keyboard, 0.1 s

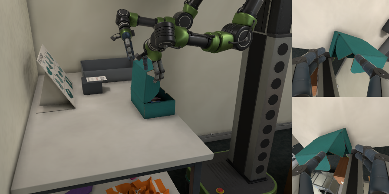R -80 336 1409, 21 92 -32, -2 33 94, 75, tips 0 -47 146, 12 45 146, -12 45 147. L 24 337 1108, -3 93 37, -52 -33 79, 75, tips 0 46 146, 12 -46 147, -12 -45 147. Base. Camera 1375, 0 38 93, 100 0 0

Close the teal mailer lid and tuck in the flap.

R> a2 s3 i2 e1 l2 L> a3 w1 q1 l3
